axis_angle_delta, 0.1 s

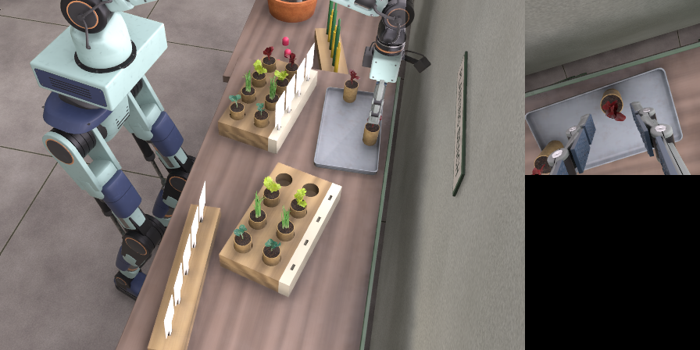R 678 169 127, 0 0 -100, 16 -99 0, 52. Camera 823 -858 1091, -25 58 -77, 92 40 0

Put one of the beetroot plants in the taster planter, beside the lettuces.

position: 0.1 0.0 -2.6; rotation: -0.14 0.99 -0.03 0.1
